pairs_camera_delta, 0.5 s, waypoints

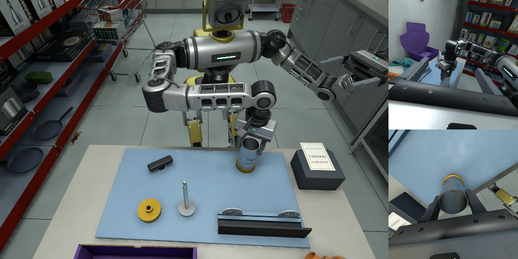R 181 59 716, 2 71 70, -89 -31 34, 59. L 392 -149 598, -96 25 -12, -26 -66 70, 110. Base. Camera 660, -2 -70 -71

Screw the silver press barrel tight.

R: position x=+0 y=+1 z=+0 rotation rx=+0.0 ry=+0.2 rz=+0.2 grip=-10 | L: position x=+0 y=+1 z=+0 rotation rx=+0.1 ry=+0.0 rz=+0.0 | base forward=+0 left=+0 turn_left=+0.0
